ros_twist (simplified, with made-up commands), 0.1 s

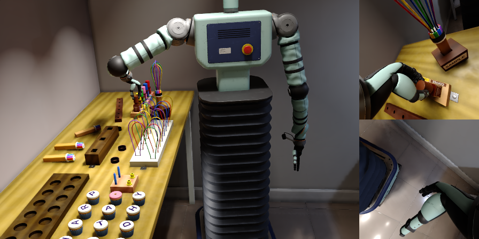R 55 -335 555, -67 24 -70, 64 -27 -71, 81, tips 13 -10 103, 18 89 104, 3 90 105. L 246 484 926, -10 8 -99, -73 67 13, 19, tips 13 -23 104, 20 -54 105, 5 -54 105. Base. Camera -1761 230 1588, 93 1 -37, -1 -100 -6

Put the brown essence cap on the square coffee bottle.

right_twist: {linear: {x: -0.004, y: -0.002, z: -0.001}, angular: {x: 0.00, y: 0.00, z: 0.00}}
right_gripper: {position: 0.081}
right_thumb: {thumb_x: 0.000, thumb_y: 0.000, thumb_z: 0.000}
right_index: {index_x: 0.000, index_y: 0.000, index_z: 0.000}
right_middle: {middle_x: 0.000, middle_y: 0.000, middle_z: 0.000}
left_twist: {linear: {x: 0.000, y: 0.000, z: 0.000}, angular: {x: 0.08, y: -0.01, z: -1.87}}
left_gripper: {position: 0.004}
left_thumb: {thumb_x: 0.000, thumb_y: 0.000, thumb_z: 0.000}
left_index: {index_x: 0.000, index_y: 0.000, index_z: 0.000}
left_middle: {middle_x: 0.000, middle_y: 0.000, middle_z: 0.000}
cmd_vel: {linear: {x: 0.000, y: 0.000}, angular: {z: 0.00}}
